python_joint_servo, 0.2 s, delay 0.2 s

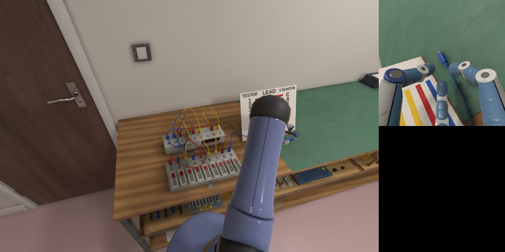R joints 33 50 -8 89 -82 31 -59, 476 -521 854, 4 -78 -63, -3 63 -78, 25, tips 0 -21 146, 18 10 146, -18 11 146. Torso joints 480. Base. Head -15 44. Camera 19 130 1509, 70 -19 -69, -26 -97 0
arm.servo_j([0.575, 0.872, -0.146, 1.553, -1.432, 0.546, -1.022])
arm.gripper.move(0.025)
arm.move_thumb(0.000, -0.021, 0.146)
arm.move_index(0.018, 0.010, 0.146)
arm.move_middle(-0.018, 0.011, 0.146)
torso.move(0.480)
base.move(0.000, 0.000, 0.000)
head.move(-0.263, 0.765)

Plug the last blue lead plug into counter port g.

arm.servo_j([0.825, 1.001, 0.096, 1.225, -1.061, 0.635, -1.581])
arm.gripper.move(0.026)
arm.move_thumb(0.000, -0.020, 0.145)
arm.move_index(0.018, 0.011, 0.146)
